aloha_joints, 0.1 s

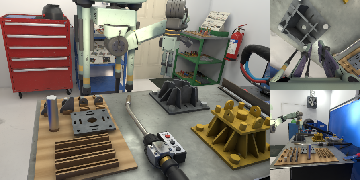R joints -89 108 65 122 61 100 -83, 554 134 168, 0 1 -100, 68 -73 -1, 20. Torso joints 592. Base. Camera 1265 -314 432, -84 36 -40, 36 93 8
[-1.548, 1.893, 1.142, 2.137, 1.071, 1.743, -1.451, 0.17, 0.592, 0.000, 0.000, 0.000]

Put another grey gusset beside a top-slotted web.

[-1.427, 1.882, 1.119, 2.182, 1.052, 1.741, -1.315, 0.17, 0.592, 0.000, 0.000, 0.000]
